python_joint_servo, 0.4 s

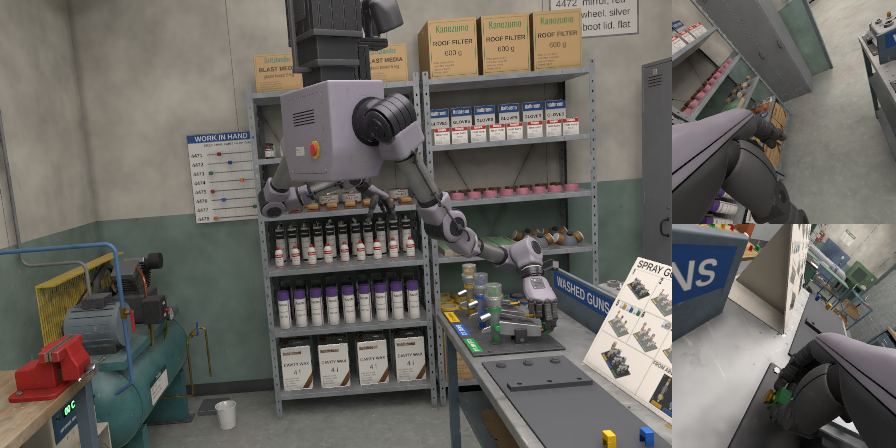R joints 27 -5 40 -34 -91 131, 469 -326 51, 0 -1 -100, -52 -86 1, 14, tips 14 32 124, 22 61 125, 5 61 124, -12 43 56, -28 40 51. L joints -16 48 137 28 -76 34, 401 362 322, 0 0 -100, -100 0 0, 96, tips 15 12 123, 26 -105 124, 5 -106 125, -16 -106 122, -40 -102 103. Torso joints 694. Base. Camera -787 -1333 583, 50 86 -13, 86 -51 -8
right.servo_j([0.471, -0.082, 0.696, -0.600, -1.582, 2.288])
right.gripper.move(0.014)
right.move_thumb(0.014, 0.032, 0.124)
right.move_index(0.022, 0.061, 0.125)
right.move_middle(0.005, 0.061, 0.124)
right.move_ring(-0.012, 0.043, 0.056)
right.move_little(-0.028, 0.040, 0.051)
left.servo_j([-0.272, 0.830, 2.391, 0.480, -1.326, 0.590])
left.gripper.move(0.096)
left.move_thumb(0.015, 0.012, 0.123)
left.move_index(0.026, -0.105, 0.124)
left.move_middle(0.005, -0.106, 0.125)
left.move_ring(-0.016, -0.106, 0.122)
left.move_little(-0.040, -0.102, 0.103)
torso.move(0.694)
base.move(0.000, 0.000, 0.000)

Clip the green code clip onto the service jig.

right.servo_j([0.463, -0.084, 0.712, -0.602, -1.588, 2.285])
right.gripper.move(0.000)
right.move_thumb(0.019, 0.064, 0.110)
right.move_index(0.021, 0.047, 0.119)
right.move_middle(0.005, 0.045, 0.117)
right.move_little(-0.027, 0.039, 0.051)
left.servo_j([-0.273, 0.837, 2.393, 0.483, -1.326, 0.595])
